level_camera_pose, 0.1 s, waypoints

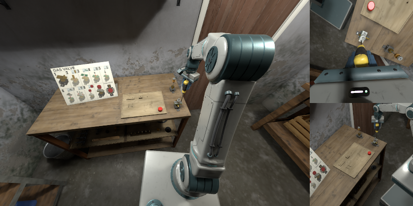R 212 468 542, 0 100 0, -59 0 81, 32. Camera 691, 0 77 64, 100 0 0
R553617386500600500441500581032

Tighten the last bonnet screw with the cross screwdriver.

R553618386500600500464500593023
